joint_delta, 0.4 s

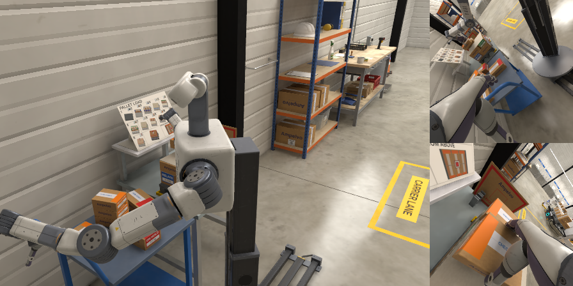R joints -20 50 74 64 -2 -94 58, 36 -859 318, -7 9 -99, -71 -71 -1, 96, tips 16 -15 121, 21 112 120, 4 109 125, -12 108 121, -28 104 102. L joints 67 11 -57 48 -89 98 74, 607 58 329, 10 -8 -99, 72 70 2, 96, tips 15 28 114, 21 -121 114, 4 -122 115, -13 -122 112, -28 -118 91. Torso joints 837. Base. Camera 185 1130 1202, -15 -90 -41, -99 17 -1

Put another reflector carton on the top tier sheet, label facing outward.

R516472481478495554515499t496512502i500488504m501489501r501490502l500500500 L500501500500500500499500t500499500i500500500m500500500r500500500l500500500 B500500500
